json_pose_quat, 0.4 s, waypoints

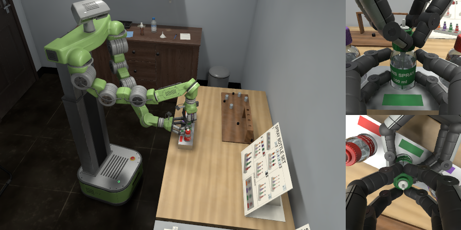R 650 -33 119, 0 0 -100, -65 76 0, 0, tips 19 -7 146, 18 8 146, -18 8 146, -18 -8 146. L 644 -35 70, 98 20 -9, 20 -98 0, 28, tips 18 22 146, 18 -22 146, -18 -24 146, -18 23 145. Base. Camera 950 -1288 1254, -23 73 -65, 95 32 2
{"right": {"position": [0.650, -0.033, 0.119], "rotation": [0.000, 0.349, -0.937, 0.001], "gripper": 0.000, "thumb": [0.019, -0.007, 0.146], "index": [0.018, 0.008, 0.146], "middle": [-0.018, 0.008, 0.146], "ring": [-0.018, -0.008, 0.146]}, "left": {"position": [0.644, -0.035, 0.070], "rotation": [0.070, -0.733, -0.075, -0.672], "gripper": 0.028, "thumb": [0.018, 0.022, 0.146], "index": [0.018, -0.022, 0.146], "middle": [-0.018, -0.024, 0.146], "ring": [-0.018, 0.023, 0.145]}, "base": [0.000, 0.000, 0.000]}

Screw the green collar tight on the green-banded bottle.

{"right": {"rotation": [0.001, -0.116, -0.993, 0.001], "thumb": [0.018, -0.008, 0.146], "index": [0.018, 0.007, 0.146], "middle": [-0.018, 0.007, 0.145], "ring": [-0.018, -0.007, 0.145]}, "left": {"rotation": [0.071, -0.733, -0.075, -0.672], "gripper": 0.013, "thumb": [0.018, 0.004, 0.139], "index": [0.019, 0.001, 0.138], "middle": [-0.017, 0.001, 0.136], "ring": [-0.017, -0.001, 0.136]}}
